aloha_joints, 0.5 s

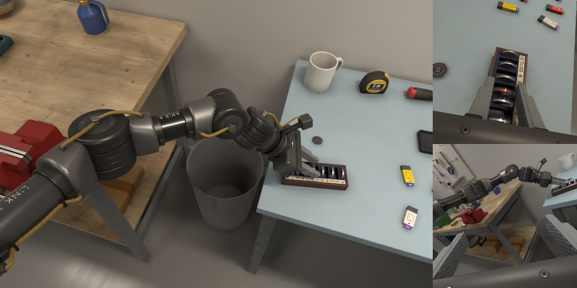R joints 34 44 -24 129 -47 12 -89, 440 -91 232, 14 99 -7, 93 -15 -34, 110. L joints 71 40 -72 54 -40 6 -116, 783 350 45, 64 -42 -64, -55 -84 0, 31. Torso joints 712. Camera 412 110 708, 24 51 -83, 89 -45 -2
[1.239, 0.699, -1.252, 0.941, -0.702, 0.112, -2.020, 0.28, 0.594, 0.760, -0.416, 2.246, -0.813, 0.211, -1.546, 1.00, 0.712]

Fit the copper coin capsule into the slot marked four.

[1.291, 0.734, -1.239, 1.006, -0.764, 0.089, -1.980, 0.25, 0.594, 0.760, -0.416, 2.247, -0.813, 0.211, -1.545, 1.00, 0.712]
